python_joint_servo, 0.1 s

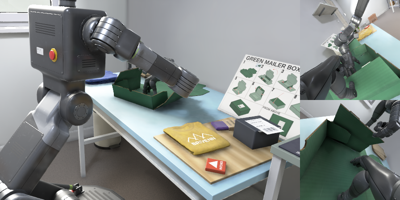R joints 57 29 -69 91 70 -55 -22, 472 -12 775, 3 3 -100, 28 96 3, 96, tips 18 -13 122, 21 106 124, 4 106 125, -13 107 122, -28 104 102. L joints 47 33 -36 97 90 -77 -46, 459 84 890, 1 -25 -97, -5 97 -25, 26, tips 15 -19 106, 16 -76 107, 6 -44 74, -10 -41 66, -21 -39 60. Torso joints 262. Base. Camera -557 -943 1253, 70 63 -34, 68 -73 4
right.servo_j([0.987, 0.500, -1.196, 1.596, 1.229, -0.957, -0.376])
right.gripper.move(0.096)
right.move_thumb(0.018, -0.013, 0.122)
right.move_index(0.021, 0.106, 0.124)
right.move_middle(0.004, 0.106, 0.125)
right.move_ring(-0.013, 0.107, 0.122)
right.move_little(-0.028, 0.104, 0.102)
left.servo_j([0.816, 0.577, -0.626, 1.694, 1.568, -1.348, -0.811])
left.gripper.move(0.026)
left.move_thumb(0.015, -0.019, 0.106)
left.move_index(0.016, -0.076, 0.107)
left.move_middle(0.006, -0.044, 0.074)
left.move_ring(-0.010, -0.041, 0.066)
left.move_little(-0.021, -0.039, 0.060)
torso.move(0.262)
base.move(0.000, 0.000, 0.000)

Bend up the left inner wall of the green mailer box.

right.servo_j([0.976, 0.492, -1.217, 1.568, 1.215, -0.972, -0.370])
right.gripper.move(0.090)
right.move_thumb(0.019, -0.008, 0.123)
right.move_index(0.022, 0.106, 0.124)
right.move_middle(0.004, 0.087, 0.128)
right.move_ring(-0.012, 0.107, 0.122)
right.move_little(-0.027, 0.104, 0.102)
left.servo_j([0.823, 0.534, -0.654, 1.684, 1.531, -1.326, -0.789])
left.gripper.move(0.027)
left.move_thumb(0.016, -0.018, 0.106)
left.move_index(0.016, -0.076, 0.108)
left.move_ring(-0.010, -0.041, 0.067)
torso.move(0.261)
